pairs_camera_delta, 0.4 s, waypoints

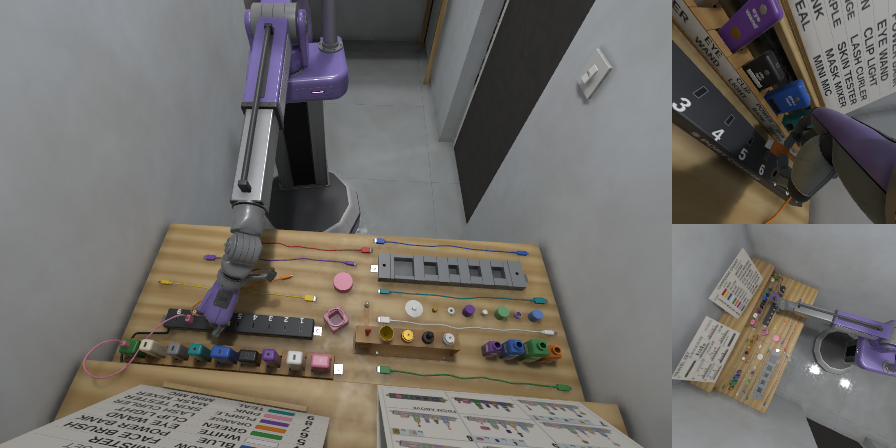R -299 243 843, -41 46 79, -19 80 -56, 0, tips 18 37 105, 18 63 104, 7 32 69, -8 28 64, -17 31 56. Base. Camera 891, -2 -55 -83

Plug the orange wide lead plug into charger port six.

position x=+17 y=+6 z=+6 rotation rx=-4.7 ry=+20.6 rz=-13.4 thumb thumb_x=+1 thumb_y=+12 thumb_z=-8 index index_x=+2 index_y=-8 index_z=-5 middle middle_x=+0 middle_y=+0 middle_z=+1 ring ring_x=+0 ring_y=+0 ring_z=-2 little little_x=+0 little_y=+0 little_z=+1
